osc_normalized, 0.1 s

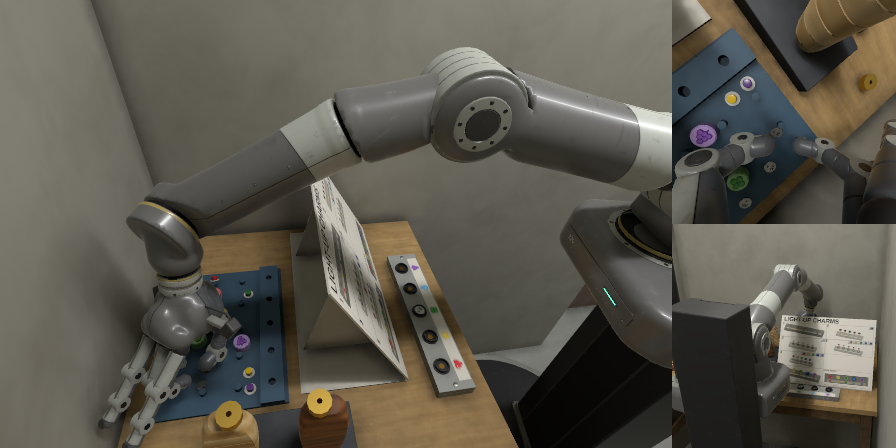R 785 166 868, -1 28 -96, 48 85 24, 21, tips 0 -23 158, 30 125 157, 0 20 160, -30 122 159. Base. Camera 561 451 1451, 2 -77 -64, -100 -5 4

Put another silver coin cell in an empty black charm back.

[-0.001, 0.000, -0.020, 0.000, 0.000, 0.000, 0.73, 0.000, 0.000, 0.000, 0.000, 0.000, 0.000, 0.000, 0.000, 0.000, 0.000, 0.000, 0.000, 0.000, 0.000, 0.000]
